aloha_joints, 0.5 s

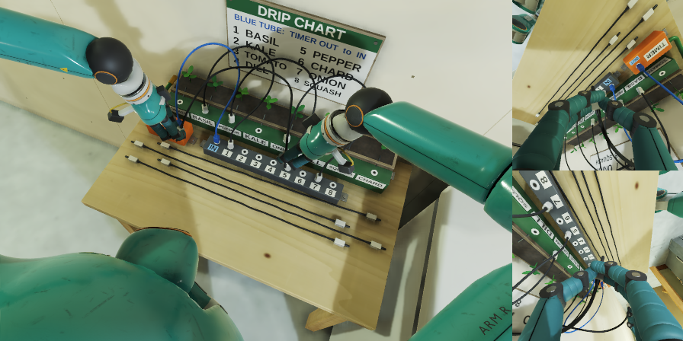R joints 100 60 -96 101 115 -48 -111, 474 -86 944, 3 43 -90, -95 30 12, 0, tips 0 -9 145, 12 -2 143, -12 14 147. L joints 100 73 -98 120 -93 53 109, 440 177 936, 21 -20 -96, 77 64 3, 0, tips 0 9 144, 12 2 142, -12 -13 147. Torso joints 481. Base. Camera 91 -140 1567, 45 15 -88, 38 -92 3
[1.744, 1.269, -1.708, 2.095, -1.626, 0.918, 1.895, 0.00, 0.000, 0.009, 0.144, 0.012, 0.002, 0.142, -0.012, -0.013, 0.147, 1.745, 1.048, -1.684, 1.762, 2.003, -0.833, -1.933, 0.00, 0.000, -0.009, 0.145, 0.012, -0.002, 0.143, -0.012, 0.014, 0.147, 0.481, 0.000, 0.000, 0.000]

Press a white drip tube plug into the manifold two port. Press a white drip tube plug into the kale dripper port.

[1.583, 1.007, -1.664, 2.017, -2.260, 0.804, 2.503, 0.00, 0.000, -0.015, 0.129, 0.012, 0.014, 0.135, -0.012, 0.016, 0.131, 1.647, 0.795, -1.649, 1.469, 1.910, -0.538, -1.919, 0.00, 0.000, 0.017, 0.128, 0.012, -0.015, 0.135, -0.012, -0.016, 0.130, 0.481, 0.000, 0.000, 0.000]
